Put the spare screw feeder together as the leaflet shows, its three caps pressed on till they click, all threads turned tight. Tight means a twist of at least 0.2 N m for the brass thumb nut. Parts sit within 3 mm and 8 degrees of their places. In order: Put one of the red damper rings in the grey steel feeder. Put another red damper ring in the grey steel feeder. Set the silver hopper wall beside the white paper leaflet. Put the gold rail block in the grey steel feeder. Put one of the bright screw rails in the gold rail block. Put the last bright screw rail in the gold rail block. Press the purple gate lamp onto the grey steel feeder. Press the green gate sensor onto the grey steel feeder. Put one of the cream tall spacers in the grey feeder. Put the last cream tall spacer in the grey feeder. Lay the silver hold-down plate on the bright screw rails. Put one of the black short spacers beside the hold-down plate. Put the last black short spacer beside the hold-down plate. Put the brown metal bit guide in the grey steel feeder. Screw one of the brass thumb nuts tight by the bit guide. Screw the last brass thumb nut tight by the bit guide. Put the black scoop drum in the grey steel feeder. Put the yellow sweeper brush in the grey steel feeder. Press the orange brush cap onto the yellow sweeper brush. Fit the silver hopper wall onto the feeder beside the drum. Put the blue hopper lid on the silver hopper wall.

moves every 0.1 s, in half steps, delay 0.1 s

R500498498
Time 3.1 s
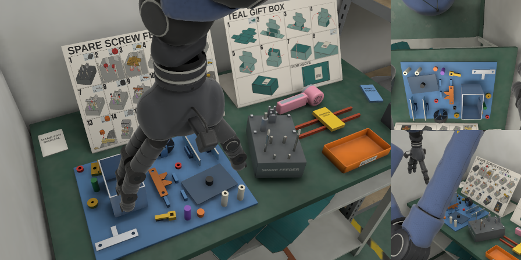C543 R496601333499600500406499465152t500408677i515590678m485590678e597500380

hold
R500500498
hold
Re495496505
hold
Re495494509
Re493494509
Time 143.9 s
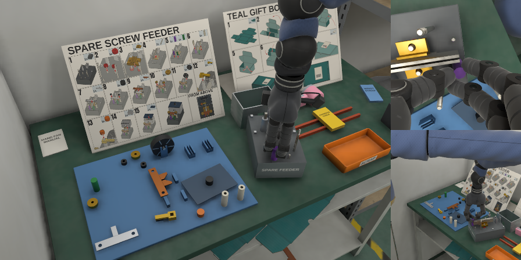C543 R549655401498600495481495402000t500488675i515516679m485499674e643518426

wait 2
Rt500516493i500484494m500494497
Rt500505498i500494498m500498499
Rt500499500i500501500m500501500
Rt500498500i500502500m500502500
Rt500498499i500503500m500504500
Rt500497499i500504500m500505500
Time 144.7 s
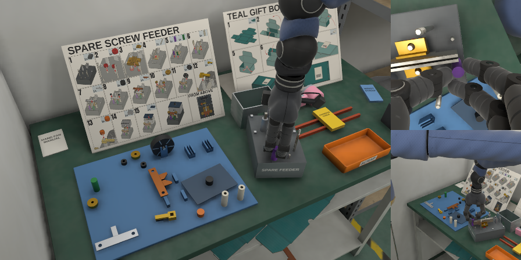C543 R549654401498600496482495402003t500484676i515518679m485501674e643517426

Rt500496499m500512502
Rt500496500i500499499m500513503
R500496498t500499501m500511503
R500484498t500500501
R500470498m500503501e506484499
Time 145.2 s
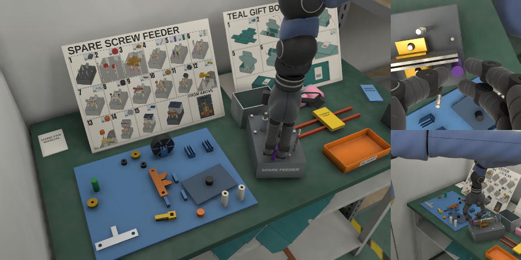C543 R549653401498600496482495402015t500480676i515519678m485516677e644517426

R500454498m500502501e510476499
R497442496e514474498
R489432495e506474499
R477428493e492470503
R444446489
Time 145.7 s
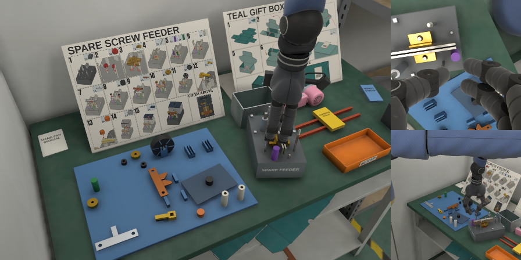C543 R547637401497600496482495402015t500480677i515519678m485517678e645509426

R411470486500498498500
R395486484502498498500
R393490482502498498500
R399494483502498498500e390498509
R399496483502498500500e394498504
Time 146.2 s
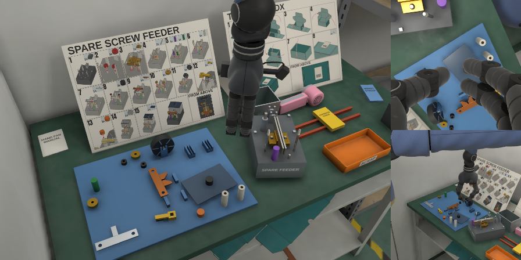C543 R519633397499600496483496402015t500480677i515519678m485517678e615507430

R399496481502496502500e397504500
R399496481e400504495
R397498484502498500500
R397498484502498500500
R397496484502498502500
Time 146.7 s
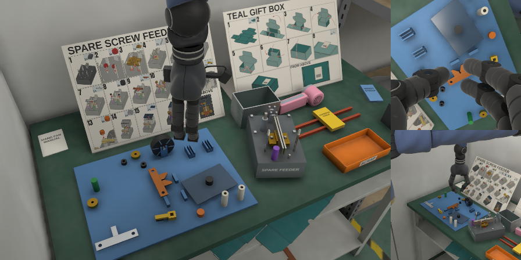C543 R491633393500600497485497401015t500480677i515519678m485517678e585508427

R397496484504498501500
R399498483504498501500e402500473
R397500482502496502500
R397506484
R401518483502498500500
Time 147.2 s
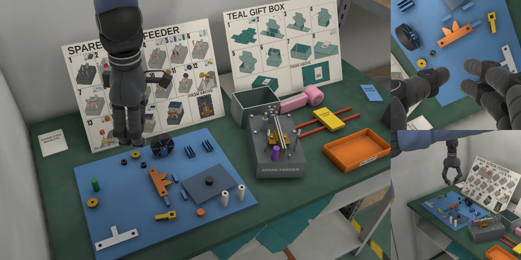C543 R461634389500600498488498401015t500480677i515519678m485517678e558509419

R407532484504498499500
R415548485504498501500
R434560489
R455566492e453542468
R475562495
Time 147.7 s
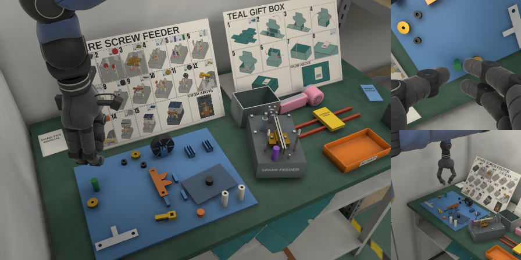C543 R440648386501600499489500401015t500481677i515519678m485517678e537519407

R489556495
R496542497
R499530496
R502514498
R502502498
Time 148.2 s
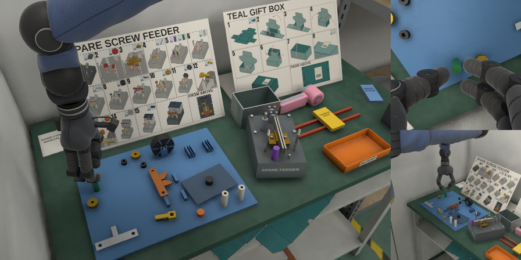C543 R439659386500600500489500401015t500481677i515519678m485517678e534526404

hold
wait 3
R502498498
hold
hold
hold
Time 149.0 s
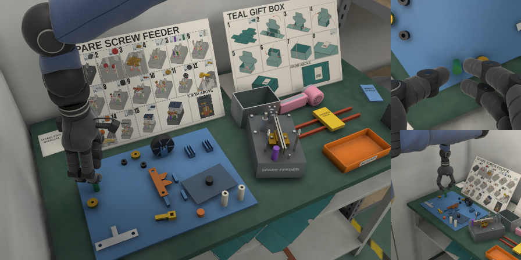C543 R439659386500600500489500401015t500481677i515519678m485517678e535526405

R502506498t500497500i500503500m500504500
R504516497
R504522497500498500500i500502500
R501524496
R499524496
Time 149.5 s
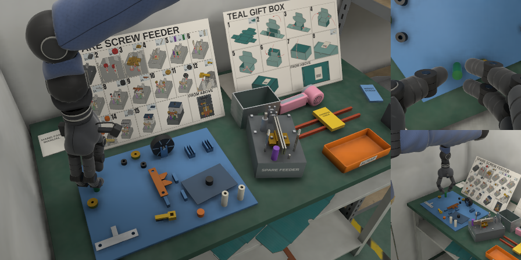C543 R440664386500600500490500400021t500478677i515521678m485521678e534529404

R500520498
R500514498
R499510496
hold
R502500498
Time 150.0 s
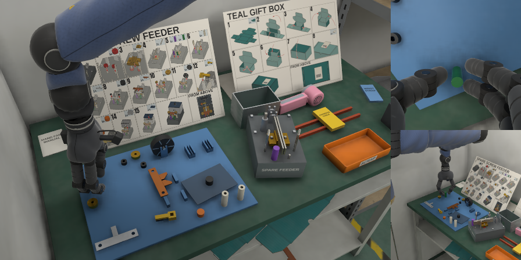C543 R439669386500600500490500401021t500478677i515521678m485521678e534532403

hold
hold
Rt500504500i500496500m500496500
Rt500505500i500495500m500495500
Rt500505500i500495500m500495500
Rt500505500i500495500m500495500
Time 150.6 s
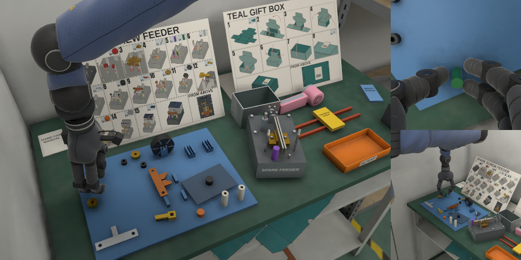C543 R440669386500600500490500401014t500481677i515517678m485518678e534532403

Rt500505500i500495500m500495500
Rt500499500i500495500m500499500
Rt500499500i500495500
Ri500495500
Rt500504499i500499500m500496499
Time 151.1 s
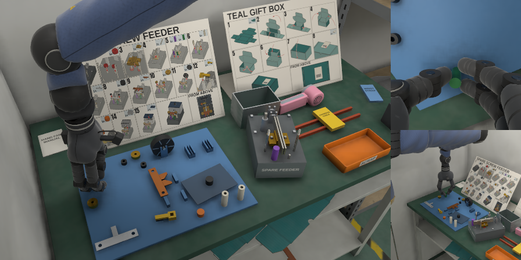C543 R440669386500600500490500400008t500483677i515510678m485516679e534532403

Rt500508497i500497498m500493498
Rt500512495i500495496m500490496
Rt500511495i500494496m500489495
Ri500496498m500488495
Rt500508497m500487495
